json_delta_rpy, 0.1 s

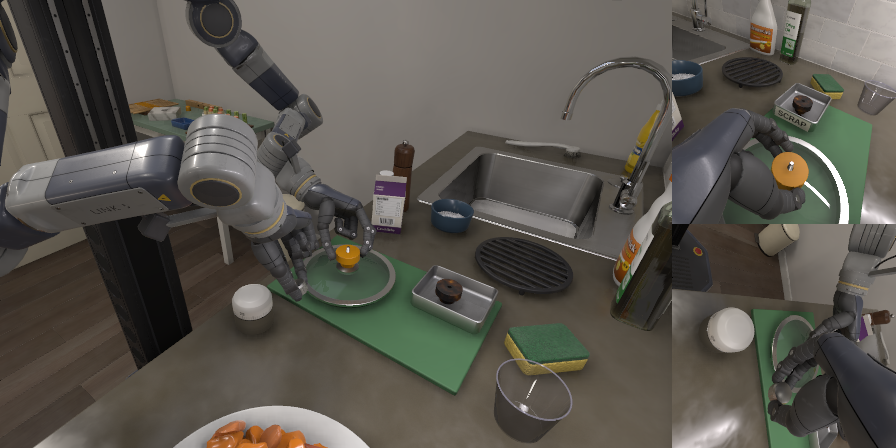R 530 -77 114, 37 10 -92, -61 77 -16, 18, tips 15 29 124, 24 61 125, 5 62 125, -10 43 56, -22 42 51. L 513 93 69, 53 -50 -69, -70 -71 -3, 42, tips 14 -16 125, 24 -72 125, 6 -73 126, -10 -42 56, -22 -42 51. Base. Camera 806 -384 461, -48 71 -52, 82 57 2

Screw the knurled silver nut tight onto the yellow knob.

{"right": {"position": {"x": -3.0, "y": 22.1, "z": 0.0}, "rotation": {"roll": -0.9, "pitch": 3.0, "yaw": 0.0}, "grip": 0.04}, "left": {"position": {"x": -0.9, "y": 0.0, "z": -0.4}, "grip": 0.56, "thumb": {"thumb_x": 0.0, "thumb_y": 4.2, "thumb_z": 0.0}, "index": {"index_x": 0.0, "index_y": -5.1, "index_z": 0.0}, "middle": {"middle_x": 0.0, "middle_y": -6.1, "middle_z": -0.1}, "ring": {"ring_x": 0.5, "ring_y": 0.5, "ring_z": 1.4}, "little": {"little_x": -0.4, "little_y": 1.0, "little_z": 1.2}}}
